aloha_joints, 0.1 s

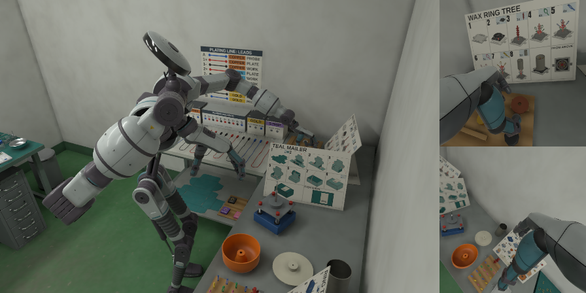R joints 123 111 -63 123 100 -92 14, 348 -579 574, 1 0 -100, 100 0 1, 119, tips 21 -14 152, 30 130 154, 6 130 155. L joints 95 60 -109 79 82 -18 43, 805 431 58, 7 -37 -93, -99 -17 0, 39, tips 22 -17 144, 22 -99 145, 9 -55 92. Torso joints 524. Base. Camera 460 -1360 1127, -11 86 -51, 99 11 -3
[1.658, 1.050, -1.902, 1.381, 1.432, -0.323, 0.758, 0.33, 0.022, -0.017, 0.144, 0.022, -0.099, 0.145, 0.009, -0.055, 0.092, 2.147, 1.937, -1.102, 2.139, 1.750, -1.611, 0.236, 1.00, 0.021, -0.014, 0.152, 0.030, 0.130, 0.154, 0.006, 0.130, 0.155, 0.524, 0.000, 0.000, 0.000]

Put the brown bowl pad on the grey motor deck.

[1.653, 1.036, -1.901, 1.373, 1.414, -0.321, 0.779, 0.33, 0.022, -0.017, 0.144, 0.022, -0.098, 0.145, 0.009, -0.054, 0.092, 2.147, 1.937, -1.103, 2.139, 1.750, -1.611, 0.236, 1.00, 0.021, -0.014, 0.152, 0.030, 0.130, 0.154, 0.006, 0.130, 0.155, 0.524, 0.000, 0.000, 0.000]
